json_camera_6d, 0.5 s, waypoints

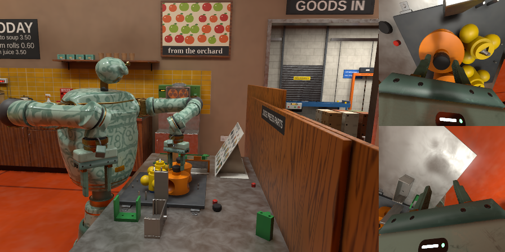R -266 183 787, -2 99 16, -76 9 -64, 54. L -60 190 1266, -1 98 18, -88 -9 47, 53. Base. Camera 1418, 2 -99 -17
{"right": {"position": [-0.266, 0.183, 0.787], "rotation": [0.649, 0.138, -0.748, -0.760, 0.087, -0.644], "gripper": 0.054}, "left": {"position": [-0.060, 0.190, 1.266], "rotation": [-0.476, 0.152, -0.866, -0.880, -0.092, 0.467], "gripper": 0.053}, "base": [0.000, 0.000, 0.000]}

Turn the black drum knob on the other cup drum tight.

{"right": {"position": [-0.267, 0.182, 0.787], "rotation": [0.650, 0.141, -0.747, -0.760, 0.090, -0.644], "gripper": 0.054}, "left": {"position": [-0.060, 0.190, 1.265], "rotation": [0.524, 0.157, -0.837, -0.852, 0.081, -0.517], "gripper": 0.053}, "base": [0.000, 0.000, 0.000]}
